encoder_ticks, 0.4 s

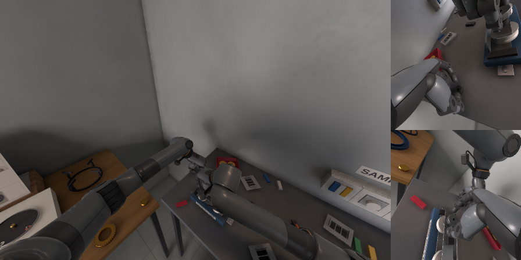R joints 35 32 -56 120 25 -75 39, 487 40 85, 1 0 -100, 79 61 1, 21, tips 17 21 123, 26 72 125, 6 44 75, -13 40 67. L joints 46 31 -40 73 79 -69 -52, 630 85 11, 0 0 -100, -13 99 0, 14, tips 17 -25 107, 26 -67 109, 6 -44 75, -13 -40 67. Torso joints 694. Base. Camera 138 15 620, 83 15 -54, 18 -98 0
2443,2415,1407,3410,2331,1194,2489,21,17,21,123,26,72,125,6,44,75,-13,40,67,2568,2396,1596,2876,2950,1262,1454,14,17,-25,107,26,-67,109,6,-44,75,-13,-40,67,694,0,0,2048

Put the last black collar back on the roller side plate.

2440,2419,1408,3414,2331,1196,2488,21,17,21,123,26,73,125,6,43,74,-13,40,66,2568,2396,1596,2877,2950,1262,1454,14,18,-25,107,26,-67,109,6,-44,74,-13,-40,66,694,0,0,2048
